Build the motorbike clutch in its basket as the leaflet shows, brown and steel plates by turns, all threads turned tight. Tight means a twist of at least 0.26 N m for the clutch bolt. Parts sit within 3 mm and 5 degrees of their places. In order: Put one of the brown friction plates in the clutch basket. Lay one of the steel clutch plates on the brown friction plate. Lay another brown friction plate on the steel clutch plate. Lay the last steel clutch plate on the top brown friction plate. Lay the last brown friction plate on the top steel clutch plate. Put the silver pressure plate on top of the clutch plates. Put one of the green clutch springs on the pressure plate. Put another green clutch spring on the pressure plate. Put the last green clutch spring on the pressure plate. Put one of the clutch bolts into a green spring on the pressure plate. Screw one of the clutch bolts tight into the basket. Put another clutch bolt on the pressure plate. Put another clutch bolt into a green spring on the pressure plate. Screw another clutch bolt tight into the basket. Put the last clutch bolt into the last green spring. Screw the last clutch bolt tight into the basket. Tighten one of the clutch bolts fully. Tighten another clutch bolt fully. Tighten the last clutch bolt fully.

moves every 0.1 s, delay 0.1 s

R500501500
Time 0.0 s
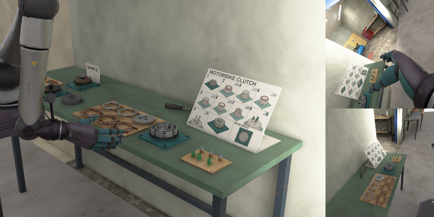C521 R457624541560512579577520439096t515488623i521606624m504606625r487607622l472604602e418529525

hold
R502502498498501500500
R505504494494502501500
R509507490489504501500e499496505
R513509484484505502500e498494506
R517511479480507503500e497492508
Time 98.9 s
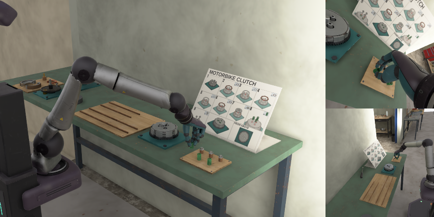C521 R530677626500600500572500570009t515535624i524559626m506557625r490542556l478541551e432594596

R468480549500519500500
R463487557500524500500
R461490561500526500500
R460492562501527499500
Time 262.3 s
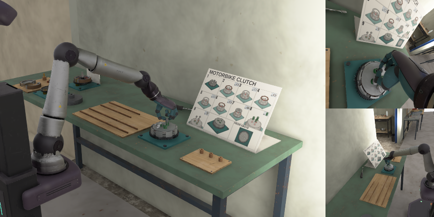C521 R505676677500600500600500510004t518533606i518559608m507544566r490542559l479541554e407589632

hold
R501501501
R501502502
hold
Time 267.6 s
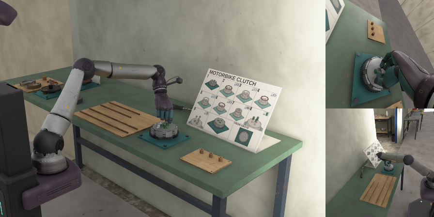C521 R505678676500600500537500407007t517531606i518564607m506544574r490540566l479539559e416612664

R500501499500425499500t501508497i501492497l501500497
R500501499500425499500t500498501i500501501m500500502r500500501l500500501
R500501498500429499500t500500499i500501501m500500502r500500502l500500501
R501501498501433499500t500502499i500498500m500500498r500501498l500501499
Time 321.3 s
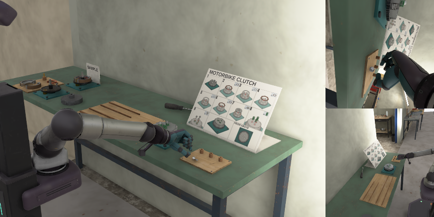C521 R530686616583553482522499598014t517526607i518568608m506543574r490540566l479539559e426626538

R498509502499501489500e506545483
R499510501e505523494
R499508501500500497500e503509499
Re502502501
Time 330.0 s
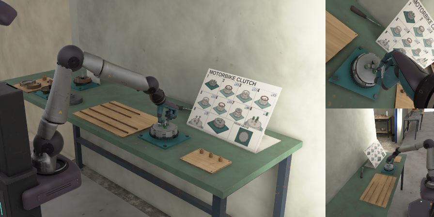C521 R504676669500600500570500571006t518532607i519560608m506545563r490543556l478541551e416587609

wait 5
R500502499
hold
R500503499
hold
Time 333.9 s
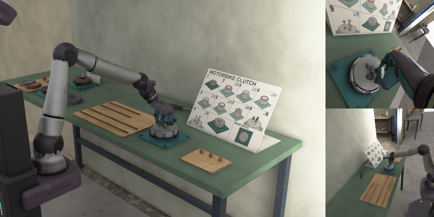C521 R503679668499600501593501464006t518532606i518561607m506544566r490542558l478541553e405590635

R498503501499570499500
R498503501499570500500
R498504502499570500500
R499504502499555500500
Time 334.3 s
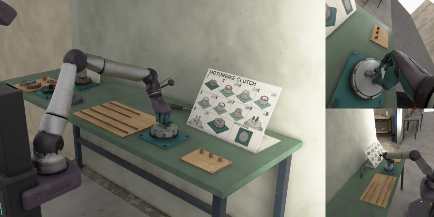C521 R503679668500600501542501409005t516532607i518560608m506544566r490542558l478541553e410601653

R499504502499534500500
hold
hold
hold
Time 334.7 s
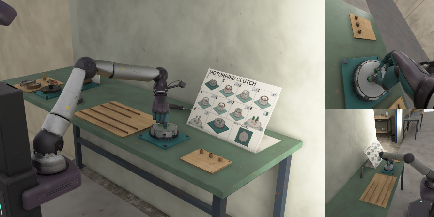C521 R502679668501600500505500400005t516532607i518561607m506544566r490542558l478541553e419610660

hold
Ri501497499r500500501
Rt500501500i500499500r500500501
Rt500498500i500501500r500500499
Rt500496501i500503500r500500499
Rt500496501i500503500
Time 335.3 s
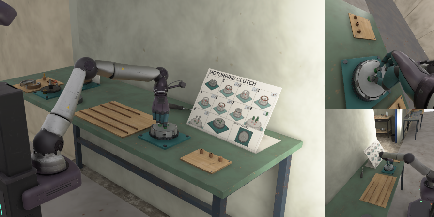C521 R502679668501600500504500400006t516531606i518561607m506544566r490542558l478541553e419610661

Rt500498500
R500500500t500498501
R500497499t500498501
R500495499500493500500t501501501m500500509r500498508l501498507
R500495498500472500500t501503499i500497499m500500508r500498507l501498506
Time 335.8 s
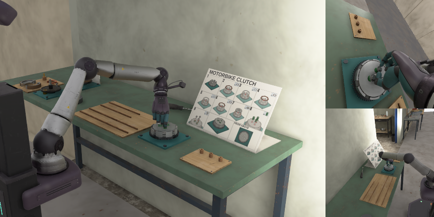C521 R502679669500600500504500400010t516529606i518564607m506544566r490542558l478541553e419611661

R500497498500450500500t501507497i500494498m500500503r500499503l501499503e468464472
R500499498500434500500t501502500i500499501m500500502r500500502l500500502
R501500498500427500500t500502500i500498500m500500501r500500501l500500501
R500501499500425500500t500498501i500501501m500500502r500500502
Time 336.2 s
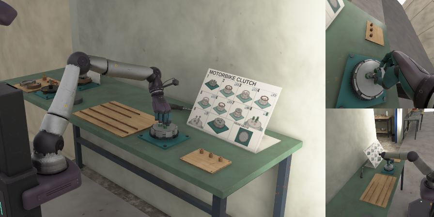C521 R503678668500600500545500411003t518534605i518560606m506543572r490540564l479539558e412602654

R500501499500426500500t500501499i500496499m500500499r499500500l500500499
R500501500500432499500t500499500i500500501m500500501r500500501l501500500
R500501500501437499500t500500501
R500500500501444499500l500500501
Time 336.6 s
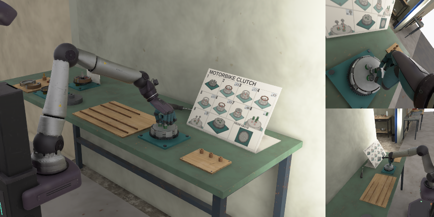C521 R503678668498600500596501471003t518534605i518559607m506543573r490540565l479539559e405590635

R501500499501449499500
R501500499501453499500
R502500499501455499500
R502500499501455499500
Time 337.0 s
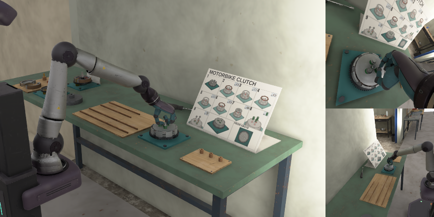C521 R503679668499600499595501530004t518533607i518561608m506543574r490540566l479539560e408586621

R502500500501454499500
R502500500501452500500
R501500501501445500500
R501500502501436500500
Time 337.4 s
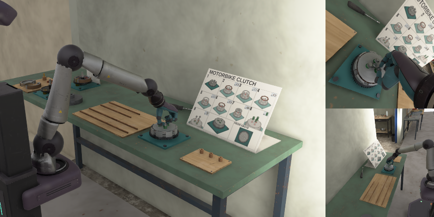C521 R504679668499600499569501573004t518533607i518561608m506543574r490540566l478539560e417587611

R500500502502429500500
R500501501502426501500
R499501500502425501500
R499502500501425501500
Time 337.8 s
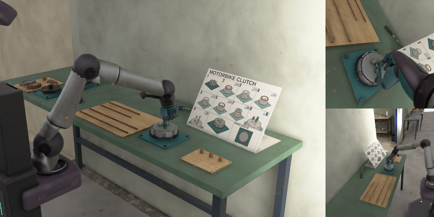C521 R504678669500600499502501600004t518533607i518561608m506543574r490540566l478539560e434595603

R499503500500424501500
R499504500499427501500i501495500
R499504499499446501500
R499503499499469501500i501495500
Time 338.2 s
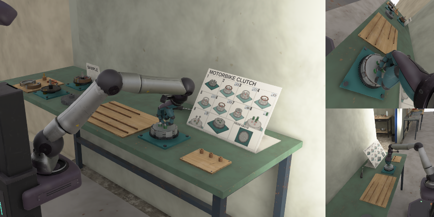C521 R504678670501600501427500569004t518533607i518560608m506543574r490540566l478539560e453611607

Ri500495500
Rt500502499i500498499
Rt500505497i500496497m500500498r500500498l500500498
Rt501509496i501493496m500500497r500500497l501500497
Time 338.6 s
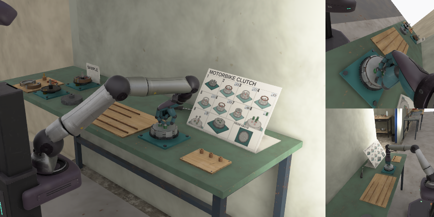C521 R503678670500600501411499546001t518533607i519555608m506543574r490540566l478539560e458616612

Ri502492495m500500497
R500502498499502500500t501508497i502491496m500500497r500500497l501501497
R500502498499521500500t501508496i502491495m500500497r500500497
R500502498499544500500m500500497l500500498
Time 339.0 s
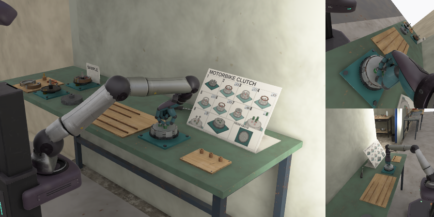C521 R503679670500600500412499547000t518535606i520556608m506543571r490540563l479540557e458616612

R501502497500563499500m500500497r500500497l500500498
R501502497500572500500
R501503497500575500500m500500497r500500497l500501498
R500503496500576500500
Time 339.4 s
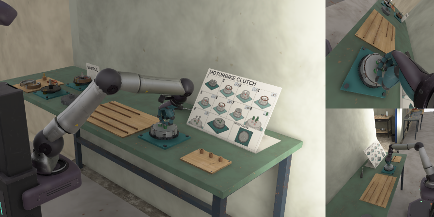C521 R504679670500600500449500586000t517535606i520556608m506543567r491540560l479540554e448606604

R499503496500576500500t502509496m500500497r499501498l500501498
R498503496500576500500
R498503497500569500500
R497504497500560499500m500501499r500501499l500501499
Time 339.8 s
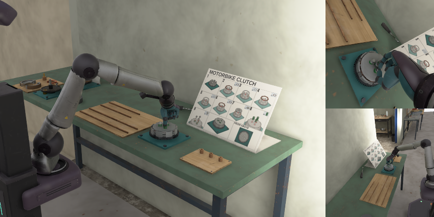C521 R504678669499600499530501595000t517535606i520555608m506544564r490541557l478541552e428592604

R497503498500552499500
R497503499500548499500
R497503500500546500500m500501499r500502499
R497503500500545500500
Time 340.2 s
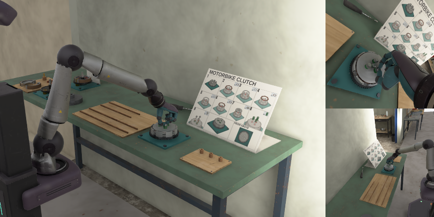C521 R504679668499600500580501560000t517535605i520556607m506544563r490541556l478542551e414587613

R496503500500546500500
R497503501500550499500
R497503501500555499500
R497503501499561499500
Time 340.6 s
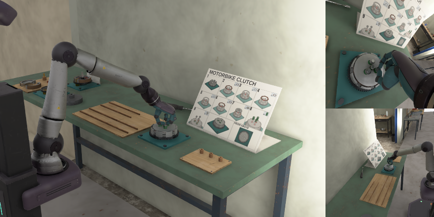C521 R504679668498600500599501513000t517535605i520556607m506545562r490543556l478542551e407587625

R497502502499568499500
R497502502499573499500
R498502503499575499500
R498503503499575499500
